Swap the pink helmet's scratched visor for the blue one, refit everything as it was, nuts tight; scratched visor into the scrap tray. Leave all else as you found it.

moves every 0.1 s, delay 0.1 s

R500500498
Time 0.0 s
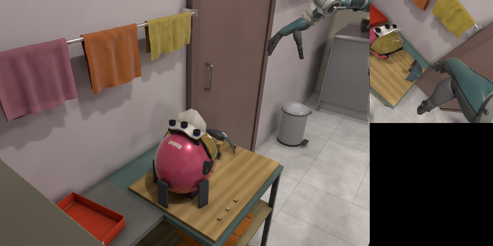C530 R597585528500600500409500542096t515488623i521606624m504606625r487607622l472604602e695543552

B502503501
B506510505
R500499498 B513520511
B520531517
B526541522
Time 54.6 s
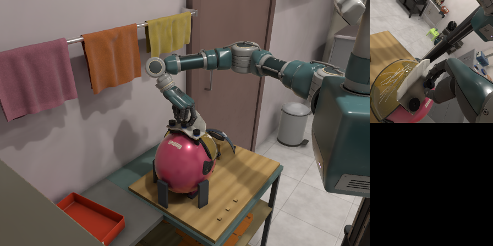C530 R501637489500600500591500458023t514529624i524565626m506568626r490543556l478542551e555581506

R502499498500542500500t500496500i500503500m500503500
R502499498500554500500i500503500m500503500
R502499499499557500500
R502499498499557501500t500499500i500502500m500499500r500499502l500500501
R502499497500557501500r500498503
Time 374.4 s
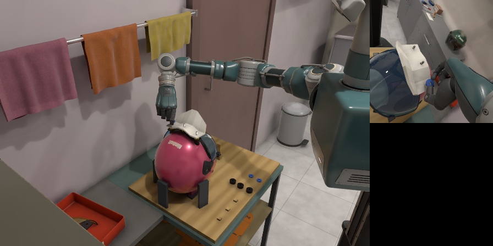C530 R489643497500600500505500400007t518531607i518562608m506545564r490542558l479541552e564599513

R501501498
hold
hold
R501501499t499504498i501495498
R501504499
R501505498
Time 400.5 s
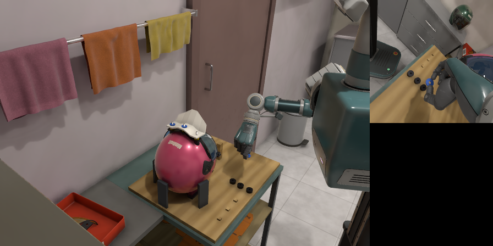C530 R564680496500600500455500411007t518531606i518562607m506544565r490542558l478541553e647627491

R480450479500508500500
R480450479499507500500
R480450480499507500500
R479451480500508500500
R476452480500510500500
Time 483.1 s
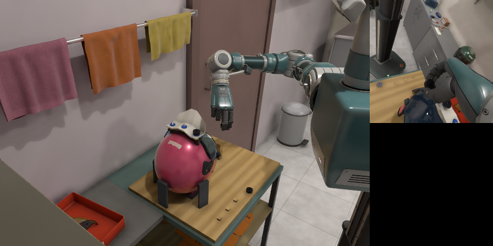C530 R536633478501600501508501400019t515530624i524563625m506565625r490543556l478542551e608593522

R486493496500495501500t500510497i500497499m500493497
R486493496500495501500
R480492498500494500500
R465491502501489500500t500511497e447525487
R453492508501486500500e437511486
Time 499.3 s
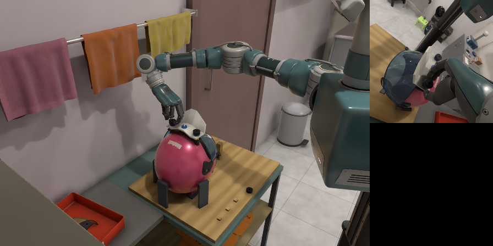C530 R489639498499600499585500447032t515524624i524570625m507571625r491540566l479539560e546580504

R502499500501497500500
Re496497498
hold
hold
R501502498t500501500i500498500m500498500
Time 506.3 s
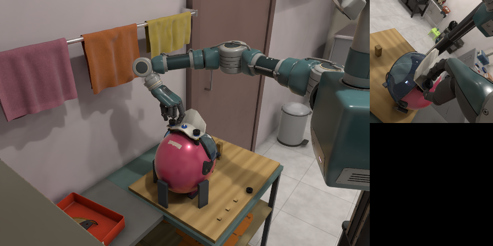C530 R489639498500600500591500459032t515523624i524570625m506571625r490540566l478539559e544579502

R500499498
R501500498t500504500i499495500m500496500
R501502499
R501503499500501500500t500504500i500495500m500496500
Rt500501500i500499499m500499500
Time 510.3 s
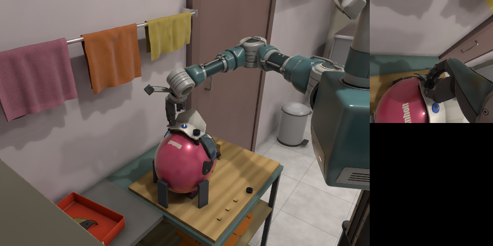C530 R489640497500600500481500598023t515528624i524565626m506567625r490543556l478542551e564579515

R501498498500476500500t500498500i500502500m500502500
R502499498500456500500t500497500i500504500m500504500
R503499499500445501500
R503499500500443501500i500502500
R502499500501446501500t500499500i500502500m500499500r500500503l500500502
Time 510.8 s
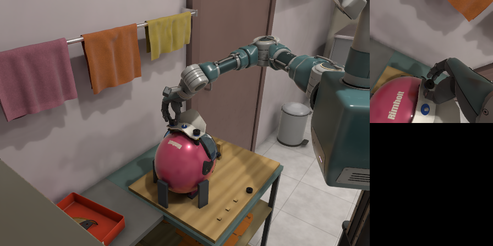C530 R490639496501600500428501569031t515525624i524570626m506572625r490543556l478542551e577579520

R501499499500450501500t500499500r500498506l500499503
R501499499500454500500i500500499r500497507l500499503
R501499500500458501500t500499500r500499504l501498505
R501499500500461501500t500499500r500500502
R501499501500462501500r500500502l501499504
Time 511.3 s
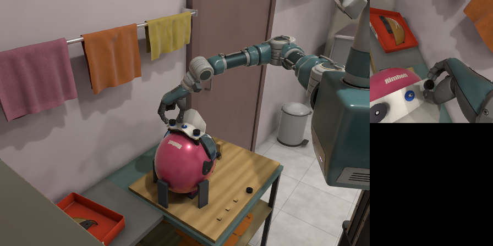C530 R490639497501600500400501493031t515524624i524570625m506570625r490541563l478540556e592579523

R501499500500462500500r500500502l500500502
R501500500500461500500
R500499499500458501500r500499501l500500501e479500498
R500499499500453501500r500499501
R500498499501448501500
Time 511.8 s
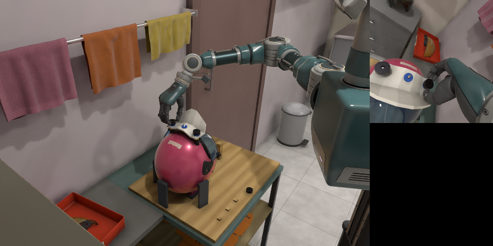C530 R490639498500600500428500431032t515523624i524570625m506570625r490541565l478539559e587580522

R501500498501444500500
R501499498501443500500
R501500498501442500500
R500499499501442500500
R500499499501442499500e448494470
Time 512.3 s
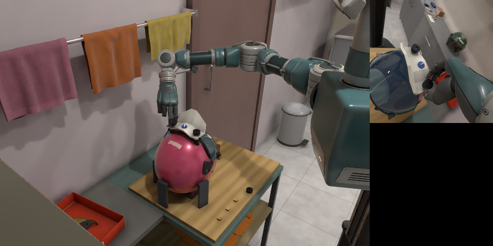C530 R490639498499600500518500402032t515523624i524570625m506570625r490540566l479539560e564583515

R501499499502442499500
R501498499502442500500
R501499499502450500500e473492480
R501499499502471499500
hold
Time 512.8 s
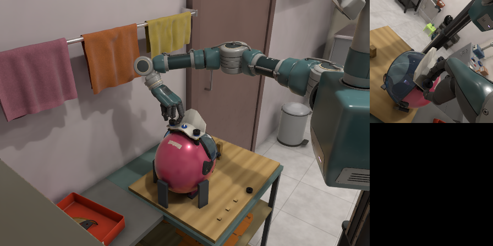C530 R489639497500600499590500456032t515523624i524570625m506570625r490540566l479539560e545580503

hold
hold
hold
hold
R500500498
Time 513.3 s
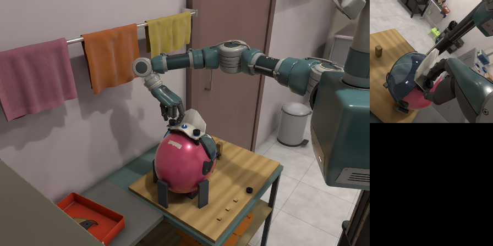C530 R489639498500600500591500459032t515523624i524570625m506570625r490540566l479539560e544579502

hold
hold
hold
R502501498t500504500i500497500m500495500
R502503498t500505500i500496500
R502503499500501500500i500496500m500495500
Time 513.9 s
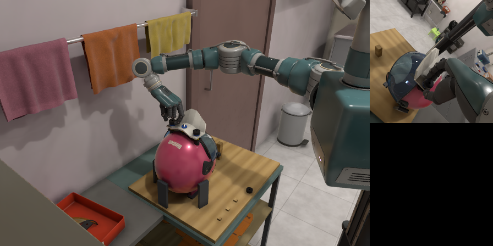C530 R489640497500600500591500459028t515525624i524569625m506568626r490540566l479539560e543579502

R501501499500502500500t499500500i500501500m500499500
R501500499500502501500t500507498i499497499m500496498r500500499l500500499
R501500499500506501500t502517495i499492498m499491496r500500497l501500497
R502500499500524500500t503525490i498487496m499487494
R502499499500544500500t503523491r500500497l501501497
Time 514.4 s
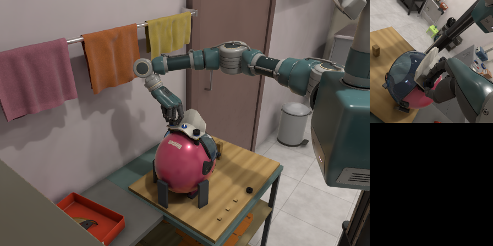C530 R489640497500600500588500452020t515531623i524566625m506565625r490540564l479539558e544580502

R503499500499555500500t502516495i499492498m500492497r500500497e529503522
R503499499499557501500t502517495i499491498m500491497l500500498
R503499499499558501500t502519493i499490497r500500497l500500498
R503499498499558500500t502521493i498488497m500488496l500500498e551499526
R503499498499558500500t502520493m500489496r500501497l500501498
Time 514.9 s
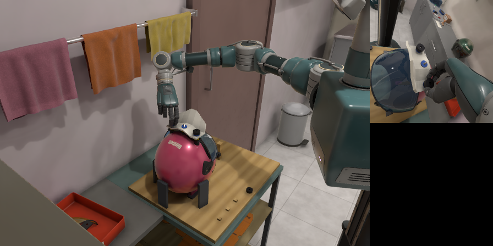C530 R490640498500600500510500401019t515532623i524566625m506565625r490540560l479540554e560581513

R502499497500557500500t502518494i499490497l500501498
R502499497500555501500t502516495i499492498m500491497l500501498
R502499497500552501500t502513496i499493498m500493497r500501499
R502499497499547501500t502512497i499494499m499493498l500501499e532495507
R501500497500542501500t502511497i499495499m499494498r499501499
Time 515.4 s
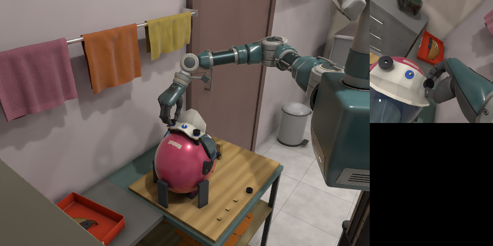C530 R490640498501600500424501435019t514531624i524566625m507565625r490541557l478541551e585580522

R501500496500539501500t502510497r499501499
R501500496500538500500t502509498
R501500496500538500500i500496499m500495499r500501499
R501500496500539500500
R500500496500541500500
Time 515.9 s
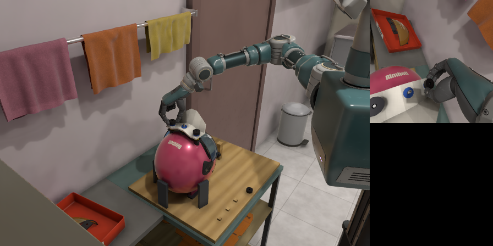C530 R490640497500600500400500499020t514530624i524566625m506565625r490543556l478542551e592579523

R500500496500545500500t502508498
R500500497500549500500t501506498m500496498
R500500497500553500500i499496499
R499500498500556499500t501506499i499497499
R499500498501558499500t502509498i499496499m500495499
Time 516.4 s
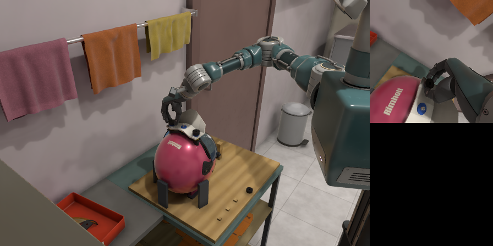C530 R490640497499600499433500574020t514530624i524566625m506564625r490543556l478542551e580579521

R500499499501550499500t502514496i499494498m500494498e454496483
R501499499501529499500t502515496
Rt502513497
Ri500495499
R501499499t502512497
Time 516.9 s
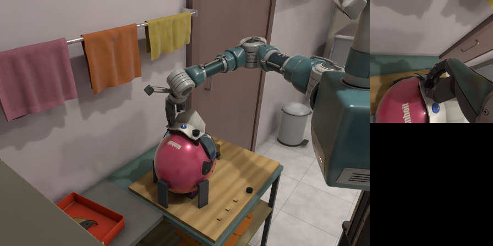C530 R489640496499600500482500598020t514530624i523565625m506564625r490543556l478542551e564579515

Rt502511497i499496499m500496499
Rt502510497
Rt502509498i499497499m500497499
Rt502507498
R501498499t501504500i500499500m500498500
R501496499500499500500t499500500i500499500m500499500
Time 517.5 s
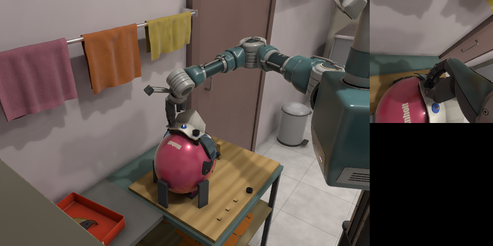C530 R489640496500600500482500598020t514529624i523565625m506564625r490543556l478542551e563579515

R501495499500498500500t500499500i500501500m500501500
R501496499500497500500t500499500i500502500m500502500
R501498498500484500500t500499500i500503500m500503500
R501500498500463500500t500497500i500504500m500503500
R502500498500448500500i500502500m500503499
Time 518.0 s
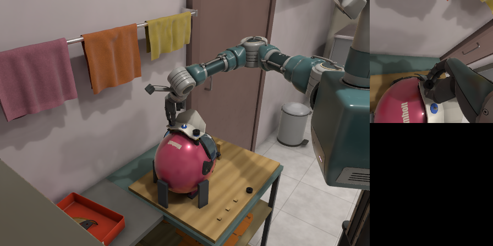C530 R489639496500600500473500596025t514527625i523568625m506567626r490543556l478542551e566578516

R504499499501443501500t500497500r500500501
R503499499501445501500t501498500m500502500r500499502l500499502
R502499499500449501500r500499504
R501500499500453500500r500497504l501498505
R501500499500457500500r500499506l500499503
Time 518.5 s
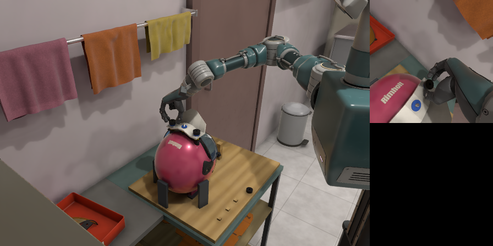C530 R490639497501600500407501536032t514524624i523570625m506570625r490542558l478541552e587579522

R501500500500460501500i500501500r500500504l501498503
R501499500499461501500r500500504l501499503
R501499501500462501500r500500502l501499503
R501499500500462500500r500500502
R501499499501460500500l500500501
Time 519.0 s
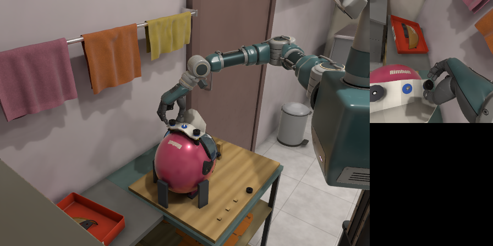C530 R490639497500600500406500466032t515523625i523571625m506570626r490540565l479539558e591580523

R501499498500455501500l500500501
R501499499500450501500
R500499499500445500500
R500499499501443500500e447501484
R500500498501442500500
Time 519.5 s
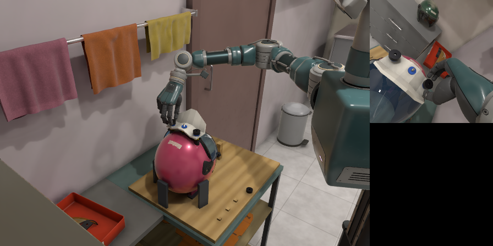C530 R490639498500600500460500408032t515523625i523571625m506570626r490540566l479539559e577583520

R500498499501442500500e444496474
R501499498501441500500
R501499498502442500500
R501500499502442500500e460496472
R501499499502444499500
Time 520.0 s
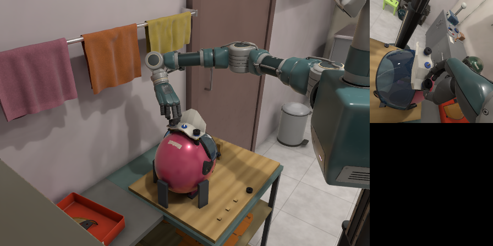C530 R489639497499600499557500418032t515523625i523571625m506570626r490540566l479539559e552582508

R501499499502462499500e480492484
hold
R502499501502497500500
R502499500
Rt500503500i500499500m501497500
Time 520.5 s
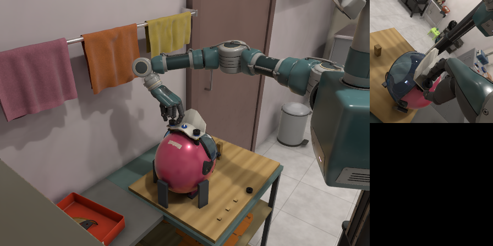C530 R489639497500600499591500459032t515523625i523571625m506570626r490540566l479539559e544579502

R501501498t500506500i500496500m501495500
R501503499500501500500m500495500
R501503499i500496500m500499500
R501502499500502500500t501502499i500499500m500498499
Rt501509497i500496499m500494498r500500498l500501499
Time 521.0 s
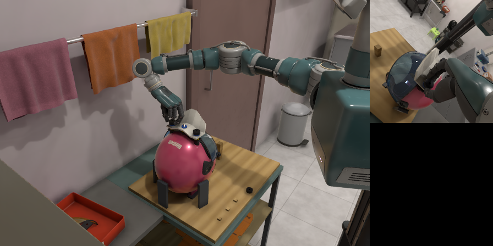C530 R489640498500600500591500458024t515529625i524568625m506567626r490540566l479539559e544579502

R501500499501504500500t502516495i499492498m499491497r500500497l501500497
R501499499500522501500t502521493i499489497m499488496r500500497l501501497
R502499499500543501500t502521493i498489497r500500497
R503500500500555501500t502518494m500490496r500500497l501500498
R503500500499558500500r500500497l500500498
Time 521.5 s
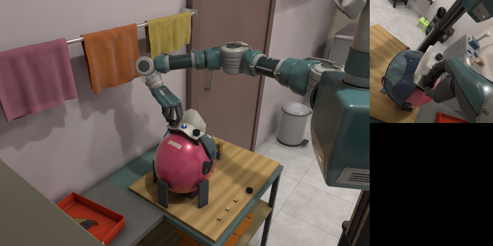C530 R489640497500600500574500433019t515532624i524566625m506565625r490540562l479540556e547581505

R503499499499558500500t501516495i499491498m500491497r500500497l500500498e545497527
R503499499499558500500t501514496i499492498m500492497r500501497l500500498
R503499498499558501500t501513496i499493498m500493497l500501498
R502499498499558501500t501512497m500493498r500501498l500501498
R502499498500556501500t501511497i499495498m500494498e548494515
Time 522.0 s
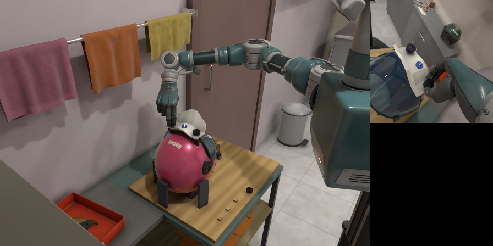C530 R490640498501600500482501402019t515531624i524566625m506565625r490541558l479540553e570581518

R502499497500553501500t501510497i499495499r499501498l500501499
R501500497499548501500t501509497l500501499
R501500497499543501500t501510497r500501499
R501500497500540500500
R501500497500538500500r500501500
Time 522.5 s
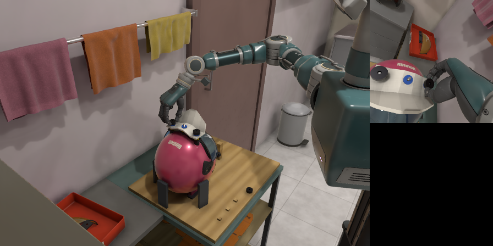C530 R490640497501600500412501452020t514531624i524566625m506565625r490542556l478542551e590579523

R500500496499538500500
R500500496499539500500
R500500496500542500500
R500500497500546500500
R500500497500550500500
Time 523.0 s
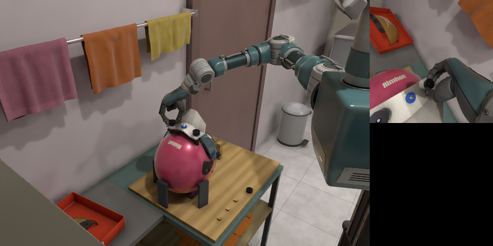C530 R490640497501600500402501519020t514531624i524566625m506565625r490543556l478542551e590579523

R499500498500554500500
R499499498500557500500
R499499499500559499500
R500499499500550499500
R500499499501529499500
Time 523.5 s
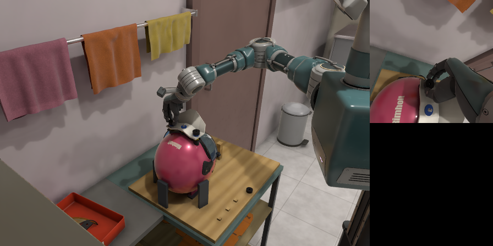C530 R489640497499600499458500591020t514530624i523566625m506565625r490543556l478542551e570580518

Rm501496499
R502499500500502499500
hold
Rt503510498i499497499
Re498490500
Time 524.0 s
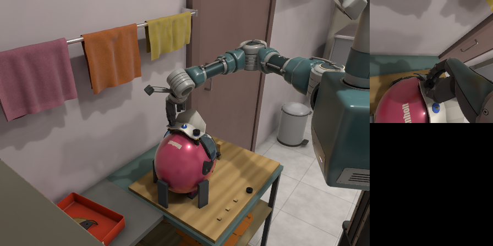C530 R490640497500600500483500599020t514530624i523565625m507565625r490543556l478542551e564581515

R500498498500499500500t501505499i500498499m500498499
R501496499t499500500i501500500m499500500
R501496499500498500500t500499500i500501500m500501500
R501496499500497500500t500499500i500502500m500502500
R501498498500485500500t500499499i500502500m501502500
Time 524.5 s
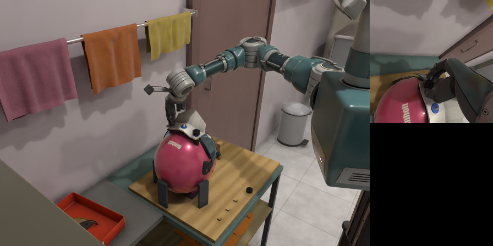C530 R489640497500600500481500598023t513528624i524566625m506566626r490543556l478542551e564579515

R501499498500465500500t500498499i500503500m500503499
R503500498500449500500t500497500m500503500
R504499499500443500500
R503499499501444501500t501498500r500498503l500499503
R502499499500449501500t501498500r500497504
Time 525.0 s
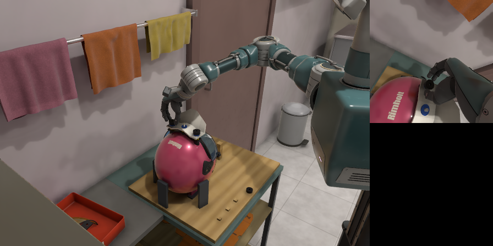C530 R490639497501600500427501569030t513525624i524570625m506570626r490543556l478542551e579579521

R501500498500453501500r500498506l501498506
R501500499500457501500
R501500500500459501500l500500503
R502499501500461500500r500500502l500500502
R501499501500462500500r500500502
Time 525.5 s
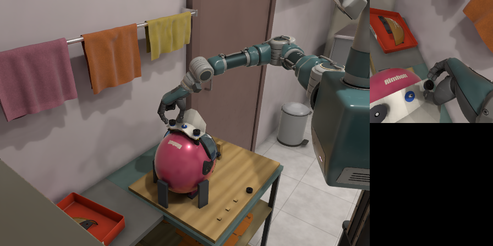C530 R490639497501600500400501493032t514523624i524570625m506571626r490540563l479539557e592580523

R501499500500462500500r500500502
R501499499500460501500r500500502l501500501
R501499499500455501500
R501499499501450500500
R500499498501446500500
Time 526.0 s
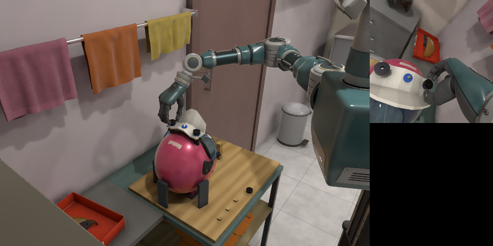C530 R490639498500600500428500430032t514523624i524570625m506571626r490540566l479539559e586581522

R500499498500444500500
R500500498500442500500
R501500498501442500500
R501499499502442500500
R501499499502442500500
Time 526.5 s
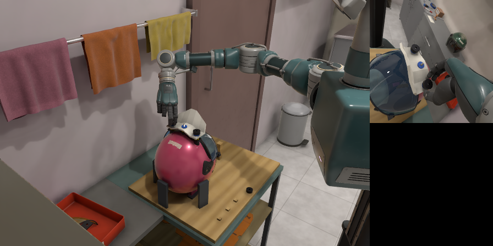C530 R490639498499600499518499402032t514523624i524570625m506571626r490540566l479539559e561585514

R500499499502441499500
R500499499502443499500e466479475
R500499499502460499500
R502497501502482500500
hold
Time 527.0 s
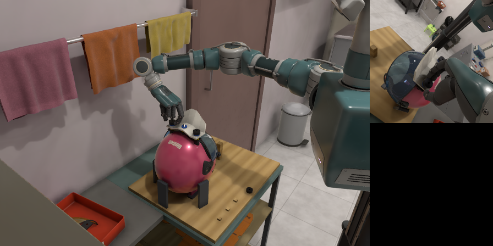C530 R489639497500600499590500456032t514523624i524570625m506571626r490540566l479539559e544579502

R502500500
Rt501501500m500497499
R500501497t501504500i500496500m500494499
R501503498500501500500m500495500
R501503499500502500500t500503500i500496500m500501500
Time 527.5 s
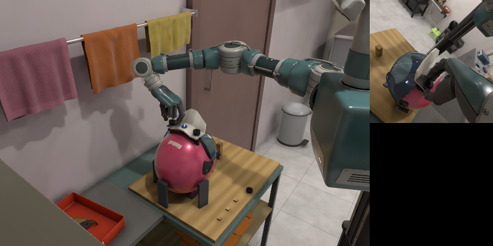C530 R489639498500600500591500459029t515525624i524569625m506568625r490540566l479539559e544579502

Rt500503500i500501500m500501500
R501501499500502500500i500501500
R501500499500503500500t500503500
R502499499500520500500i500497499m500497499e506499505
R502499498500541500500t501509498i499493499m500494498r500500498l500500498
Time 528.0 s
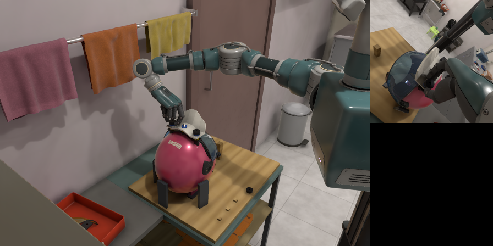C530 R489640498500600500590500456024t515529624i524568625m506569625r490540566l479539559e544580502

R503499499500554500500t502517494i499490497m499490496r500500497
R503499500499558501500t502520492i498489497m499489496r500500497l500500497e537503527
R503499499499558501500t502521492i498489497m499488496r500500497
R502498498499559501500t502520493r500500497l501501498
R502498498499559500500r500500497l501501498
